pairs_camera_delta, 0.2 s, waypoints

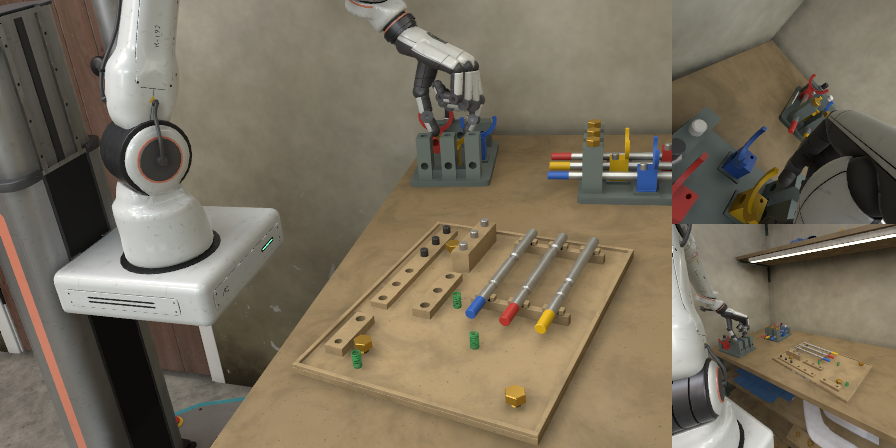R 218 -185 1363, 9 96 27, 95 0 -32, 24, tips 21 35 176, 21 99 178, 9 61 105, -14 57 93, -30 55 85. Base. Camera 541, -13 -90 -42

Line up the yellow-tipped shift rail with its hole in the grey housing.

position x=-3 y=-9 z=-30 rotation rx=+1.5 ry=+1.4 rz=+0.6 grip=+1 thumb thumb_x=+0 thumb_y=+0 thumb_z=+0 index index_x=+0 index_y=-1 index_z=+0 middle middle_x=+0 middle_y=+0 middle_z=+0 ring ring_x=+0 ring_y=+0 ring_z=+0 little little_x=+0 little_y=+0 little_z=+0 | base forward=+0 left=+0 turn_left=+0.0
